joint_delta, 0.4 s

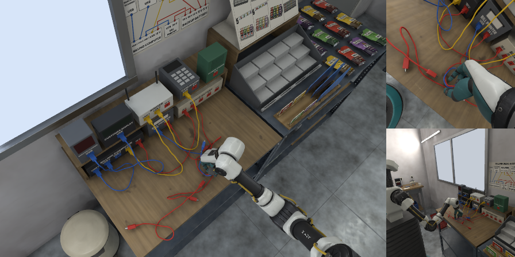R joints 22 26 103 29 -101 11, 474 -348 865, -30 9 -95, 95 -4 -30, 11, tips 15 28 124, 15 65 125, 7 44 71, -10 41 62, -22 40 57. Torso joints 332. Base. Camera 327 85 1967, 26 -44 -86, -82 -57 5

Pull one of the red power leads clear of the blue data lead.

R502501501501497501501t500500500i500500500m500499503r500500503l501500502 B500500500
